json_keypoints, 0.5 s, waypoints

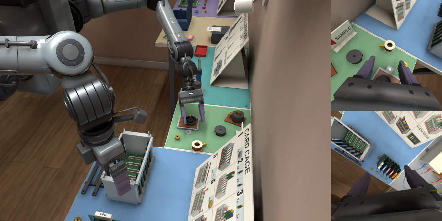R 415 -402 330, 4 0 -100, 76 -65 3, 94. L 543 77 70, 25 -64 -73, -93 -37 0, 65. Base. Camera 625 -726 825, -18 73 -66, 98 21 -3
{"right": {"points": [410.5, -402.2, 449.8, 371.8, -364.9, 328.2, 458.5, -438.9, 331.5]}, "left": {"points": [512.1, 153.5, 157.6, 503.2, 61.6, 70.0, 582.0, 92.6, 70.4]}, "base": [0.0, 0.0, 0.000]}

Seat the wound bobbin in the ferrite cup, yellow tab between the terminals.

{"right": {"points": [410.4, -402.3, 449.8, 371.8, -364.9, 328.3, 458.5, -438.9, 331.5]}, "left": {"points": [588.0, 84.4, 133.8, 530.2, 10.8, 47.7, 613.2, -5.7, 47.7]}, "base": [0.0, 0.2, 0.000]}
